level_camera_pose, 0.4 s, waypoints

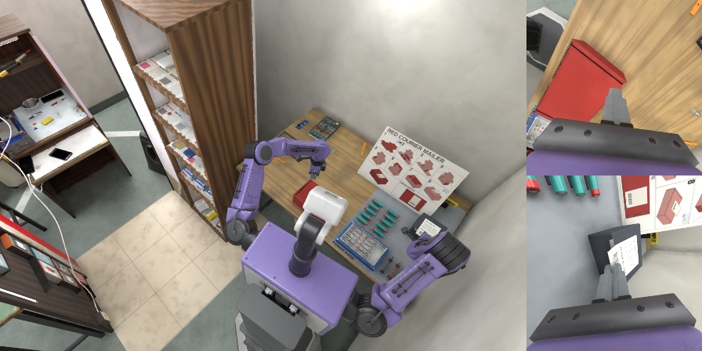R 728 1214 510, 55 63 55, 44 -77 45, 4. L 250 1165 820, 0 100 0, 29 0 96, 0. Base. Camera 1442, 0 82 58, 100 0 0
R682803378555563555544423545004 L563791455500600500529500596000 B500500500

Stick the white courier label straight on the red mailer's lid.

R682804378554564554545424546000
